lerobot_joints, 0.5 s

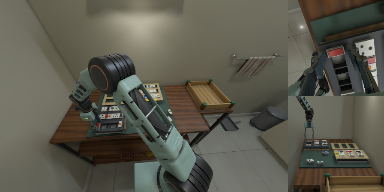R joints -42 45 13 89 -13 47 -30, 376 434 80, 0 0 -100, 100 1 0, 57. Torso joints 420. Base. Camera 2 129 709, 71 -5 -70, -8 -100 0
{"j1.pos": -42.2, "j2.pos": 45.3, "j3.pos": 13.5, "j4.pos": 89.2, "j5.pos": -13.2, "j6.pos": 46.9, "j7.pos": -29.7, "grip.pos": 41, "t1.pos": 419.8, "forward.pos": 0.0, "left.pos": 0.0, "turn_left.pos": 0.0}

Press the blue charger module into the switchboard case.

{"j1.pos": -38.2, "j2.pos": 38.9, "j3.pos": 8.1, "j4.pos": 95.9, "j5.pos": -6.9, "j6.pos": 45.7, "j7.pos": -15.4, "grip.pos": 41, "t1.pos": 419.8, "forward.pos": 0.2, "left.pos": 0.0, "turn_left.pos": 0.0}
